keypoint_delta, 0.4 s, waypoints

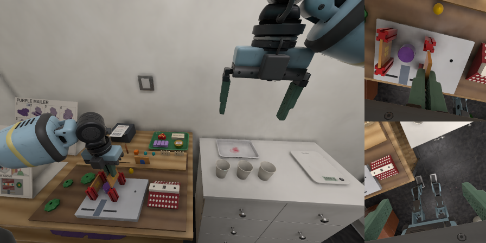R 150 139 260, 0 100 0, 98 0 -21, 110. L -262 434 319, 0 100 0, 100 0 -6, 4. Base. Camera 580, 0 54 84, 100 0 0

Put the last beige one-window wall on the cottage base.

R500500500 L500508500496500501505500500 B500500500
